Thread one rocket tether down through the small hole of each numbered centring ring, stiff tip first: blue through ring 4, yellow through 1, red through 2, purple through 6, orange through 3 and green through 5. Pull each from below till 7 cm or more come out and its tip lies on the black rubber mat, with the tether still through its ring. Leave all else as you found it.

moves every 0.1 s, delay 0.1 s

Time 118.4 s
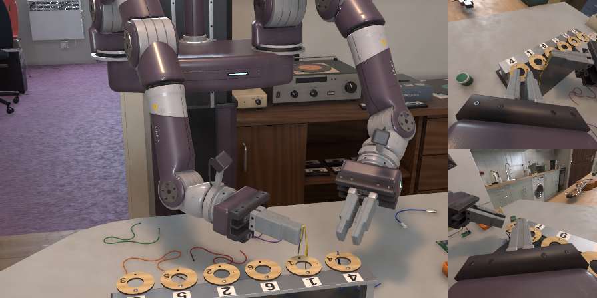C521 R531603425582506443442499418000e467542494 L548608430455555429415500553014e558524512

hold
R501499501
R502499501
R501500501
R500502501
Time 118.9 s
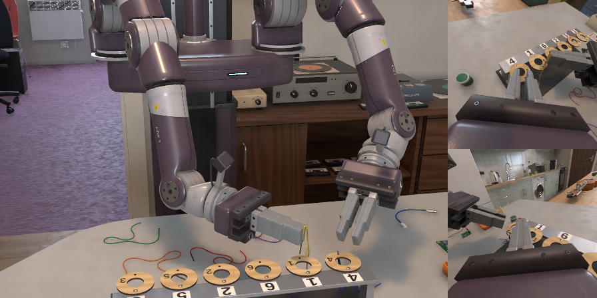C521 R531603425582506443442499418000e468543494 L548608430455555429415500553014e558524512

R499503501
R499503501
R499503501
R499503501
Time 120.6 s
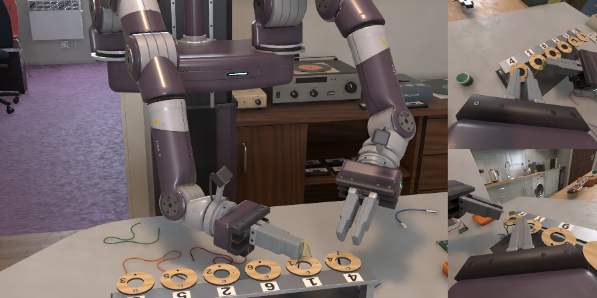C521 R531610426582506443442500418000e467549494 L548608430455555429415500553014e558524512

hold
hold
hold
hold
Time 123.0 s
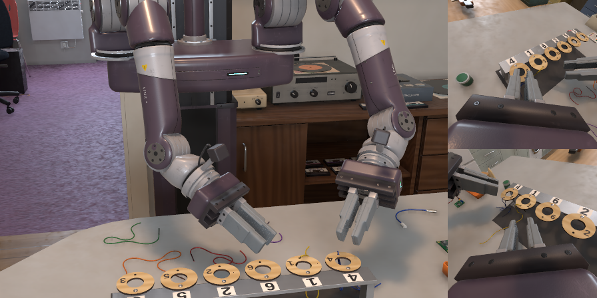C521 R519613434573544448442500418023e464526494 L548608430455555429415500553014e558524512

R506508493488501483500
R508510490488501482500
R510511488488501483500
R513509487490501487500
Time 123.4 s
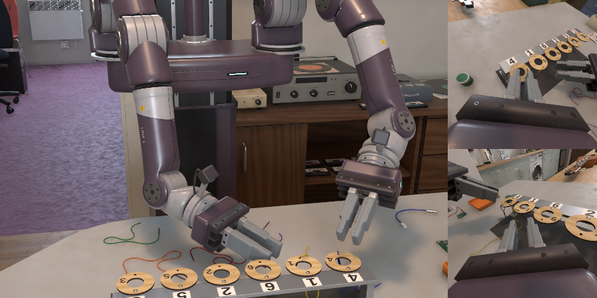C521 R522617429580516443442500419023e463547494 L548608430455555429415500553014e558524512

R516508487493501491500
R515504488496501495500
R513501489
R509500493
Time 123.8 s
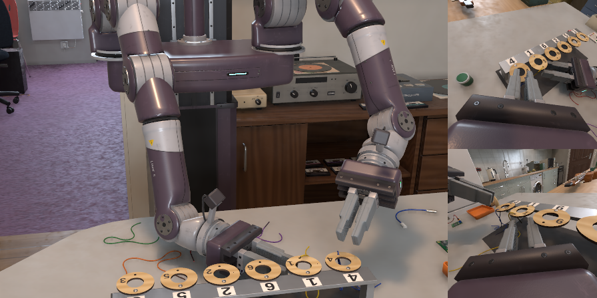C521 R528619424581505441441500419023e465559495 L548608430455555429415500553014e558524512

R506499497500500500485
R505498503
R505499507500500500489
R504498506
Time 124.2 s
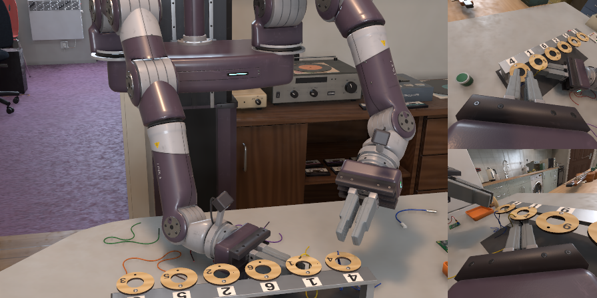C521 R531619424581505441441500419000e467561495 L548608430455555429415500553014e558524512

hold
hold
hold
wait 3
R499501501502500503500
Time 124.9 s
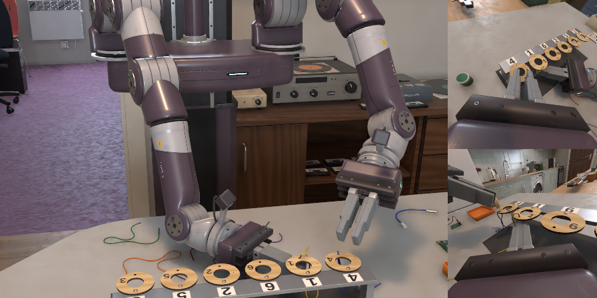C521 R532619424581505441441500419000e467561495 L548608430455555429415500553014e558524512

R499504501505500507500
R497507503508500511500
R494509506511500515500
R489510509514500519500
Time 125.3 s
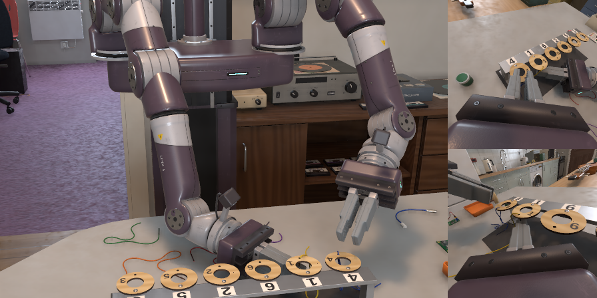C521 R532621425580516442441500419000e468555494 L548608430455555429415500553014e558524512

R486509511515500521500
R483507513513500518500
R481505514510500513500
R479504515506500508500
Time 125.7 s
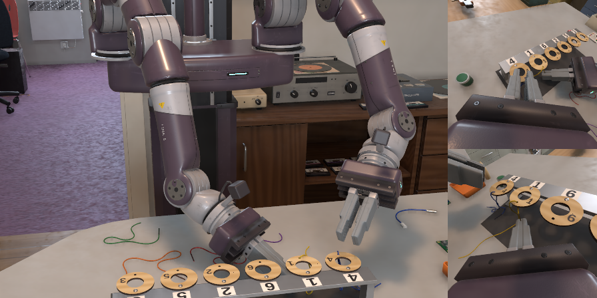C521 R526626429570550449441500419000e469537493 L548608430455555429416500553014e558524512

R479503516
R480502516
R480501515
R484500512
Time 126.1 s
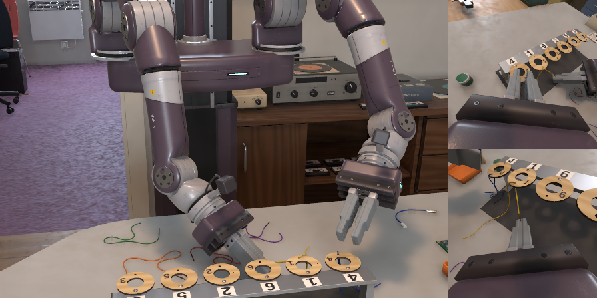C521 R517627436567555450441500419000e465534494 L548608430455555429416500553014e558524512

R490500508
R503500498
R514500490
R515499489
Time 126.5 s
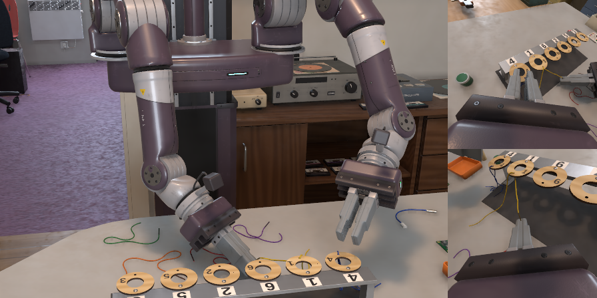C521 R516628437567555451441500419000e465534493 L548608430455555429415500553014e558524512

R509499494500500500518
R504498498
hold
hold
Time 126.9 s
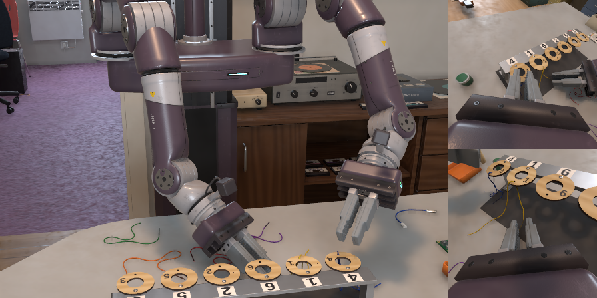C521 R519627434568555451441500419018e466535493 L548608430455555429415500553014e558524512

hold
R495496504
R490491508
R484484512
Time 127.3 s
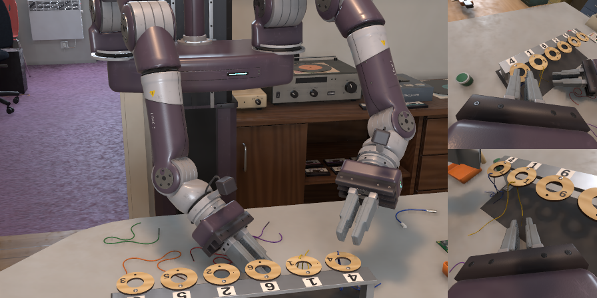C521 R518626435567555451441500419018e465533494 L548608430455555429415500553014e558524512

R481481515
R482484513
R488488509
R493494505
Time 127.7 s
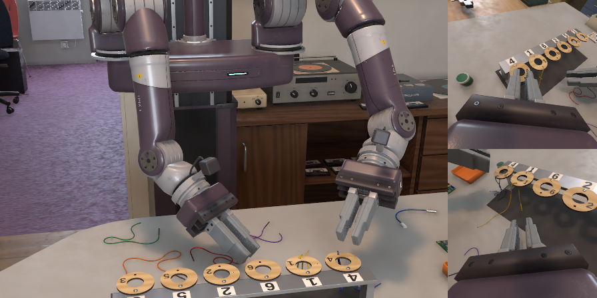C521 R511620440567555450441500419018e461525495 L548608430455555429416500554014e558524512

hold
hold
hold
hold
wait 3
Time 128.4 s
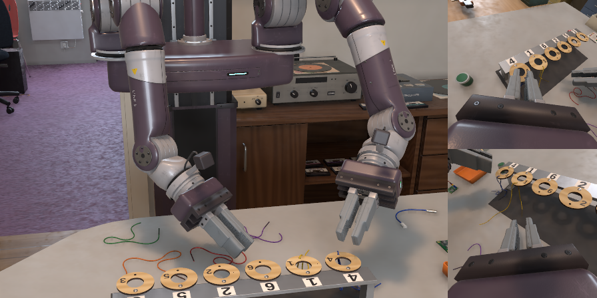C521 R510619441567555451441500419018e461524495 L548608430455555429415500553014e558524512

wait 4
R499495502504504498540
R498491503510508496540
R497486505516514495536
R496483507521520495500
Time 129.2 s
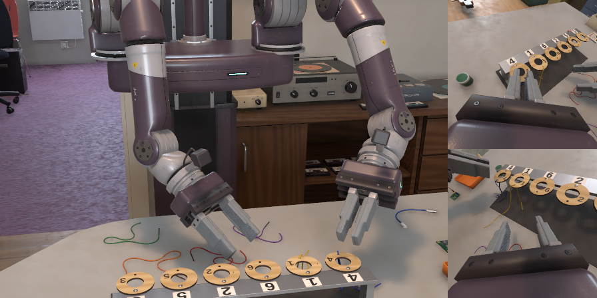C521 R509616442565558451432514428060e462519496 L548608430455555429415500553014e558524512

R494483508522524495500
R493486508521526495500
R492490508520528495500
R492492508519529495500
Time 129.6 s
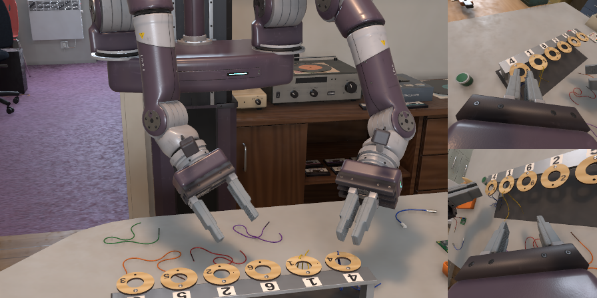C521 R507610445551569449414538465060e465507500 L548608430455555429416500553014e558524512

R492493508518530494500
R491495508517530494500
R491496508517530493500
R491497507517530493500
